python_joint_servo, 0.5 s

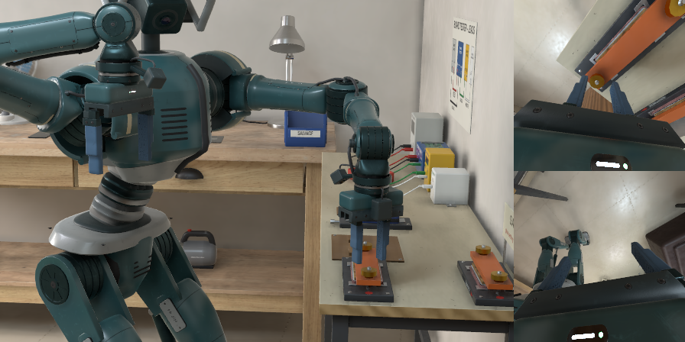R joints 35 115 -10 124 -57 100 -153, 262 -392 1096, 0 0 -100, 0 -100 0, 110. L joints 90 6 -97 67 -88 83 -154, 523 -6 878, 0 0 -100, 57 82 0, 42. Torso joints 352. Base. Camera 1087 -1417 1362, -48 85 -21, 87 50 1
right.servo_j([0.615, 2.001, -0.169, 2.169, -1.001, 1.746, -2.663])
right.gripper.move(0.110)
left.servo_j([1.564, 0.110, -1.699, 1.173, -1.528, 1.453, -2.682])
left.gripper.move(0.042)
torso.move(0.352)
base.move(0.000, 0.000, 0.000)

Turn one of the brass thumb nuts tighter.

left.servo_j([1.583, 0.231, -1.706, 1.338, -1.529, 1.448, -1.785])
